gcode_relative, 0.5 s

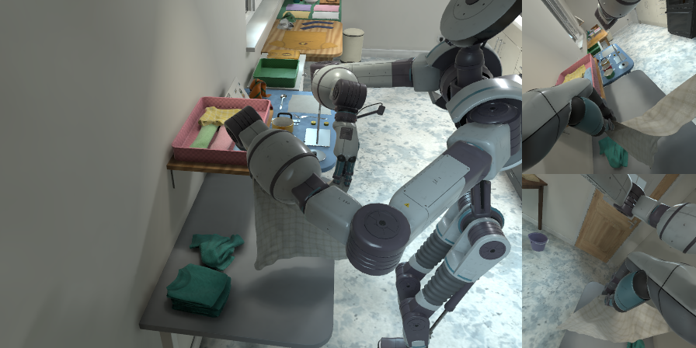R 383 164 1137, 1 3 -100, 11 99 3, 0, tips 18 51 153, 31 63 155, 4 61 155. L 644 171 1139, 0 0 -100, -8 100 0, 0, tips 19 -52 153, 31 -62 155, 4 -62 156. Base. Camera 456 1285 1892, 13 -82 -56, -99 -15 -1

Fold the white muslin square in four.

T1 G91 G1 X-1.9 Y0.8 Z28.0 A-1.8 B0.0 C2.2 S0.0
T2 G91 G1 X22.4 Y-1.9 Z24.4 A0.4 B0.1 C-1.4 S0.0
